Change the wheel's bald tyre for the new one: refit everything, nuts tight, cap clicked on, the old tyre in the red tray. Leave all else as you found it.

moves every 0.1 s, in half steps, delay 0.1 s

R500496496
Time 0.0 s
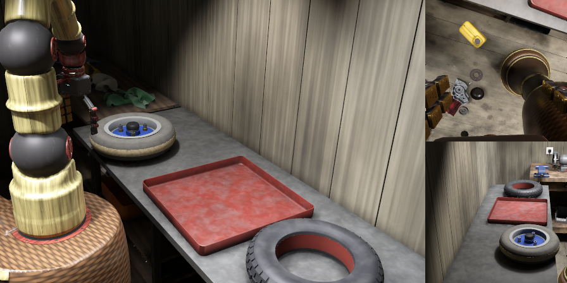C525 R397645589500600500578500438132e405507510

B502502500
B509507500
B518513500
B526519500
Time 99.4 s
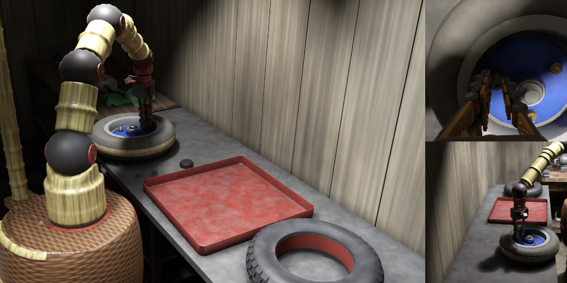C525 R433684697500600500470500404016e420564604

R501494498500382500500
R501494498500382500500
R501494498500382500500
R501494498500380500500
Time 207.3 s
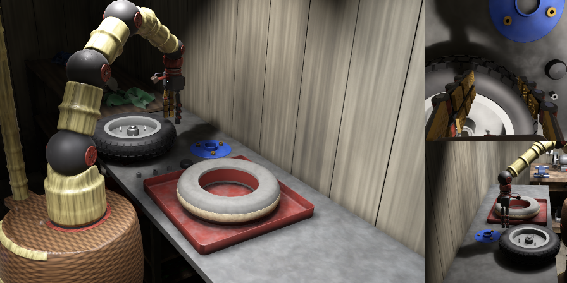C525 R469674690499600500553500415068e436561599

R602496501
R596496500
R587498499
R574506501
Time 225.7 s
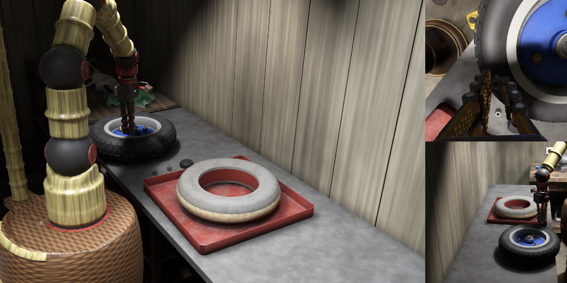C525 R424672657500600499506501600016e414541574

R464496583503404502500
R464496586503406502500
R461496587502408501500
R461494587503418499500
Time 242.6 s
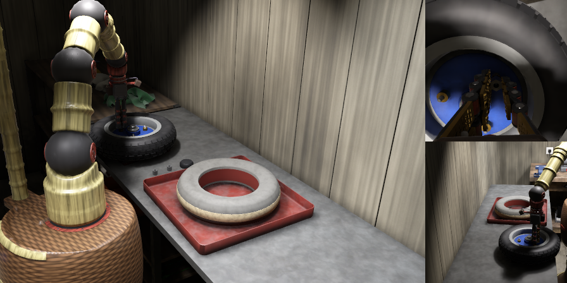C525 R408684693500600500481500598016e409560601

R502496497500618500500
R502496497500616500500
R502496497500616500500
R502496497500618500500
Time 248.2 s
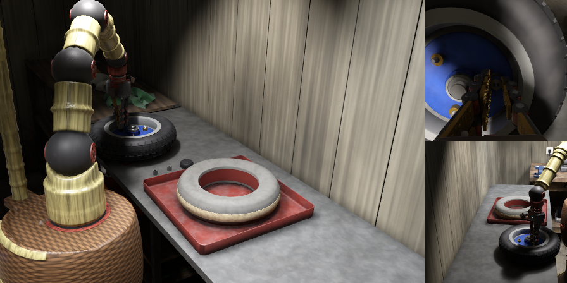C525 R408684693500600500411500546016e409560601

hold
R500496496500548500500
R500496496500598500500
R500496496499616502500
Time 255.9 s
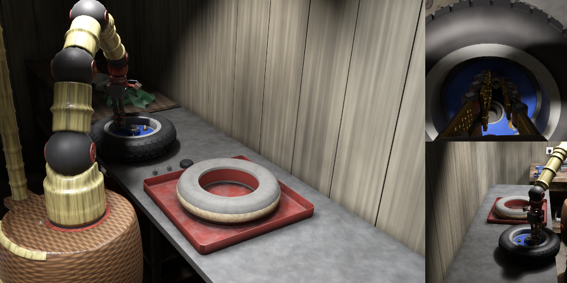C525 R409684693500600500532500595016e409560601

R500496493499606502500
R499496495499606502500
R499496495499606502500
R499496495499606502500
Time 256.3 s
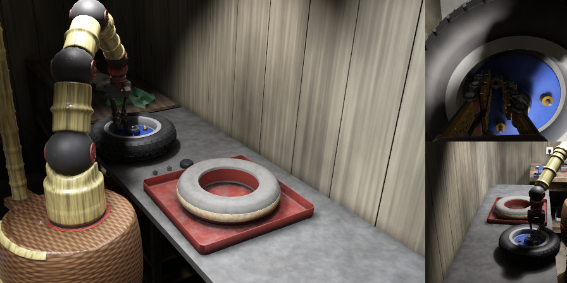C525 R409684692500600501590500544016e409559600

R499496495499608502500
R498496496499608502500
R498496496499606502500
R498496496499606502500
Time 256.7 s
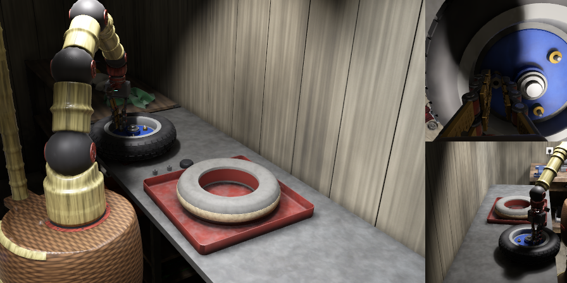C525 R408684692500600500594500466016e409559600

R499496497499606502500
R498496499499606502500
R498496499500604500500
R499496497500586500500
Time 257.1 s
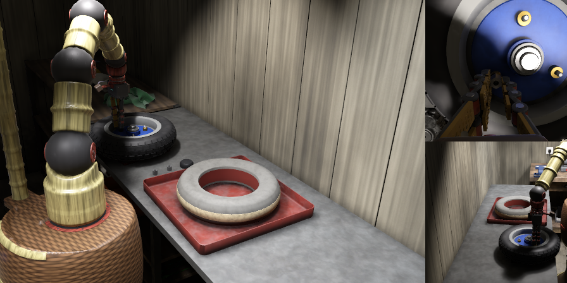C525 R408684692500600500542500409016e408560601

R501496498500566500500
R501496498500558500500
R501496498500552500500
R501496498500532500500
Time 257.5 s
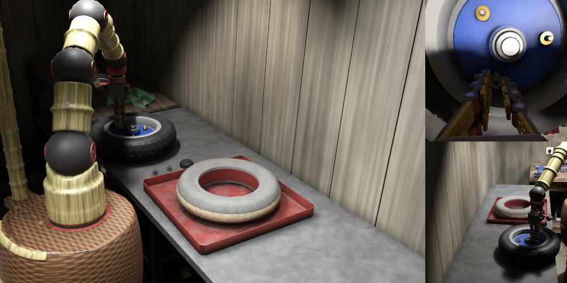C525 R407684693500600500493500400016e408560601

R499496497500514500500
hold
hold
R500496496500500500510
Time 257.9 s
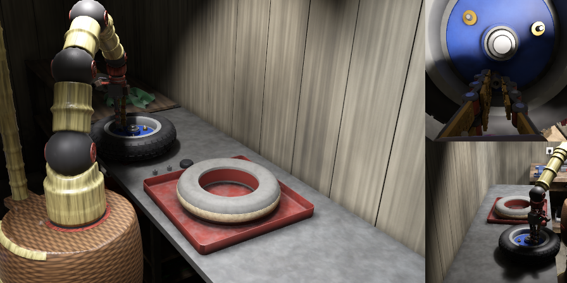C525 R407684693500600500483500401016e408560601

hold
hold
hold
hold
hold
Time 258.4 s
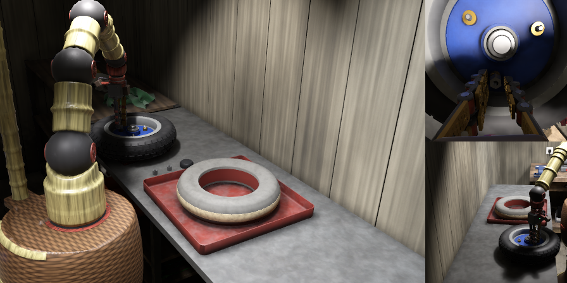C525 R407684693500600500483500401026e408560601

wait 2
R499478497
R500460496500500500506
R504448493
R509450485502498501500
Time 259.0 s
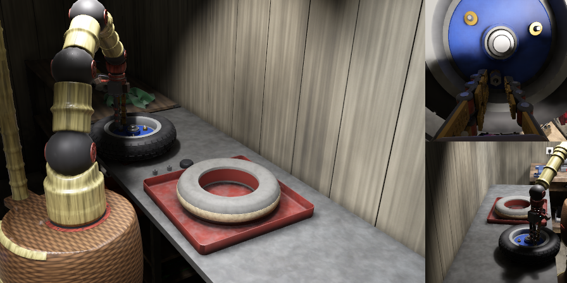C525 R407679693500600500483500401026e409557599

R524466465502488501500
R539486444500476500500
R553496424498462499500
R561496415500452500500
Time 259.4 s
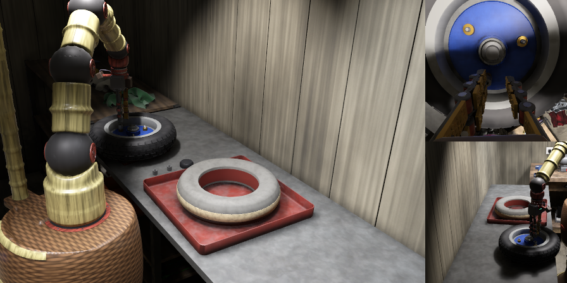C525 R414674684500600500496500400032e412550590

R561496411500446500500
R562496409498442499500
R563498412499438497500
R563498412498436499500
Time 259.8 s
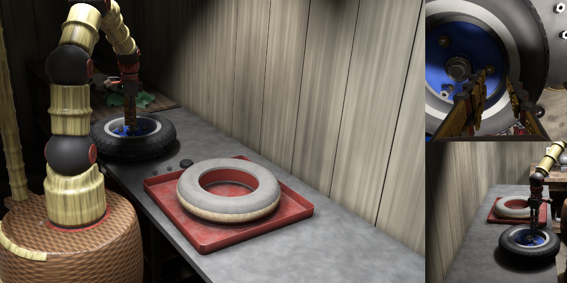C525 R427673665499600501537501407032e417543577

R561496411498434499500
R561498411498436499500
R556500419498444499500
R549502431498452499500
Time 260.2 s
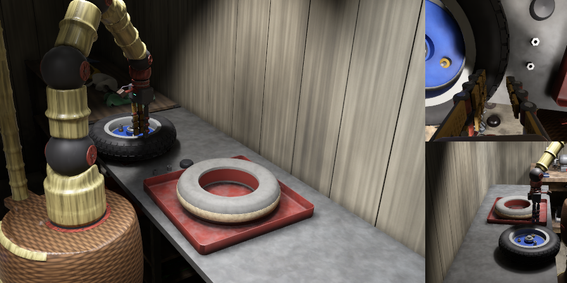C525 R440674646499600500575501434032e420539565

R540510445499460497500
R531522456499466497500
R522536467498470499500
R515548476498472499500
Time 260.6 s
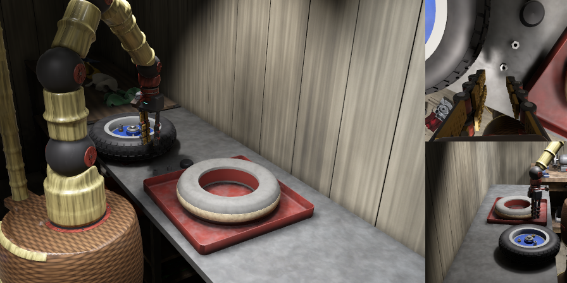C525 R448678636500600501591501459032e422539562

R508564486500470500500
R504570493501470498500
R503560495501480498500
R501540498501490498500
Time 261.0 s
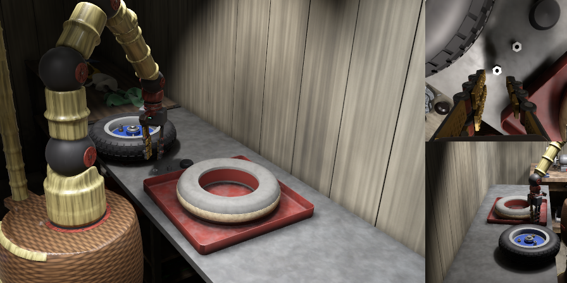C525 R450692633500600500598500479032e426544569

R499518497
hold
hold
hold
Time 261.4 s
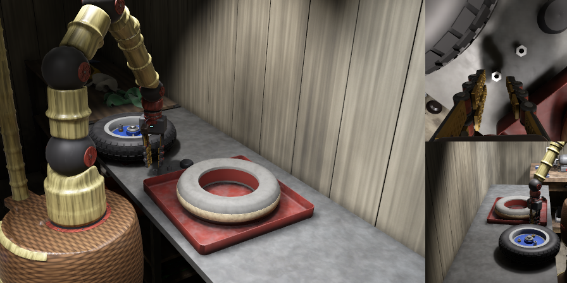C525 R450696633500600500598500482032e426545570

R501510498502504501500
R502522501500508500500
R502528501500508500500
R500528500
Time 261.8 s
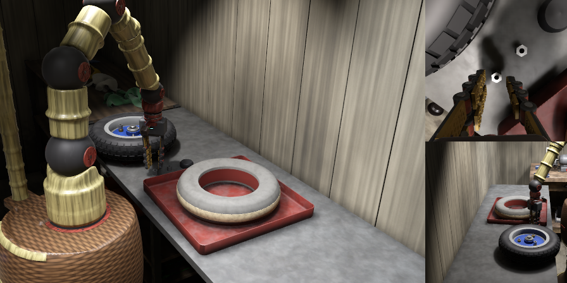C525 R450699634500600500598500478032e427548574

R502524497
R500518496
R499508497
hold
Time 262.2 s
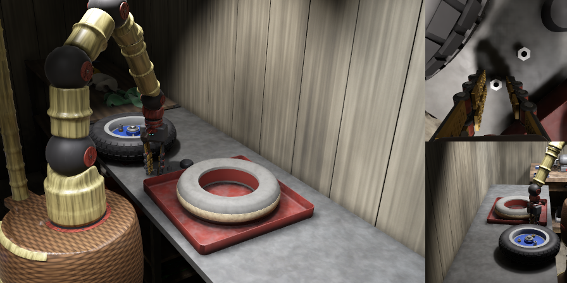C525 R450705634500600500597500477032e429550576

R501496498
R501496498500500500468
hold
hold
hold
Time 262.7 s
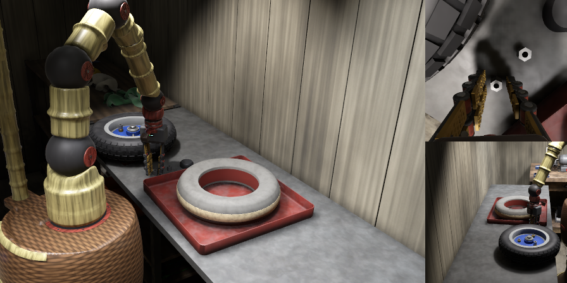C525 R450705634500600500597500477032e429550576

hold
hold
hold
hold
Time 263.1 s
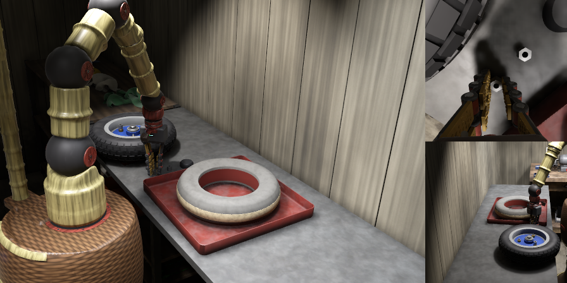C525 R450705634500600500597500477017e429550576

hold
hold
hold
hold
R500480496
